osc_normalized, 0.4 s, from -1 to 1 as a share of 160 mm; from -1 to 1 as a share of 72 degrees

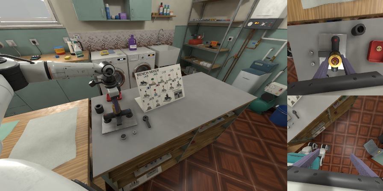R 290 -332 431, 0 0 -100, 0 -100 0, 128. L 488 361 116, 0 0 -100, 64 77 0, 48. Base. Head 22 38. Camera 150 33 555, 73 30 -61, 38 -93 0

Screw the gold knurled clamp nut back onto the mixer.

[0.000, 0.000, 0.000, 0.000, 0.000, 0.000, -1.00, 0.000, 0.002, -0.002, 0.000, 0.000, -0.275, 0.42, 0.000, 0.000, 0.000, 0.000, 0.000]
